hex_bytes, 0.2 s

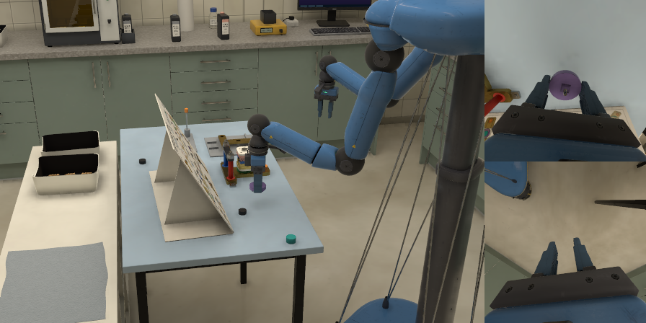R 359 959 2533, 0 100 0, -94 0 35, 33. L 55 993 1931, 0 100 0, -2 0 -100, 57. Base. Camera 1065, 0 42 91, 100 0 0

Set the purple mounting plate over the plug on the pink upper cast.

800800800800800800A658008008008008008007FE8EA6F295C
